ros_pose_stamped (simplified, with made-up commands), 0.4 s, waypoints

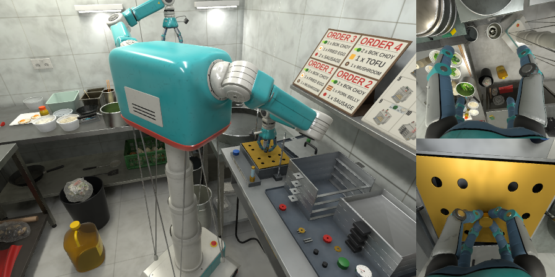R 390 -228 85, 2 -2 -100, 98 21 2, 17, tips 0 -15 122, 15 0 122, 0 16 123, -15 0 123. L 397 415 536, 0 0 -100, 0 -100 0, 126, tips 0 73 123, 73 0 123, 0 -73 123, -73 0 123. Base. Camera -541 -649 746, 65 56 -52, 65 -76 -2
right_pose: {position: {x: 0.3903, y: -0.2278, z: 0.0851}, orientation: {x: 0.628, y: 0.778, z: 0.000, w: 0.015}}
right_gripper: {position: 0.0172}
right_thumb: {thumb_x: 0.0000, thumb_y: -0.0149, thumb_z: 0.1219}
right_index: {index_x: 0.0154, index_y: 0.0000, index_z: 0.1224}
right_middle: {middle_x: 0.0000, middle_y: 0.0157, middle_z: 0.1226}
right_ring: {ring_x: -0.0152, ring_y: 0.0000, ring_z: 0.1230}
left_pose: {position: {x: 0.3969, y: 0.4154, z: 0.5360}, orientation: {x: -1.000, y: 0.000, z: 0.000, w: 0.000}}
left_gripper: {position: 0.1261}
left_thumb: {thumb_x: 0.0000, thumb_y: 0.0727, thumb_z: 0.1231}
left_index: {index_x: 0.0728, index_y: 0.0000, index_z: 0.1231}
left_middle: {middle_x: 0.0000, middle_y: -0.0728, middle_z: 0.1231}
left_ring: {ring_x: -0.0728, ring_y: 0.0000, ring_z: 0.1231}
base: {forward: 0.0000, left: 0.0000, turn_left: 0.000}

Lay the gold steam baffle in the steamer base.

right_pose: {position: {x: 0.3906, y: -0.2278, z: 0.0744}, orientation: {x: 0.627, y: 0.778, z: 0.000, w: 0.015}}
right_gripper: {position: 0.0023}
right_thumb: {thumb_x: 0.0000, thumb_y: 0.0048, thumb_z: 0.1101}
right_index: {index_x: -0.0136, index_y: 0.0010, index_z: 0.1024}
right_middle: {middle_x: -0.0010, middle_y: -0.0142, middle_z: 0.1016}
right_ring: {ring_x: 0.0158, ring_y: 0.0010, ring_z: 0.1010}
left_pose: {position: {x: 0.3967, y: 0.4156, z: 0.5360}, orientation: {x: -1.000, y: 0.000, z: -0.001, w: 0.000}}
base: {forward: 0.0000, left: 0.0000, turn_left: 0.001}
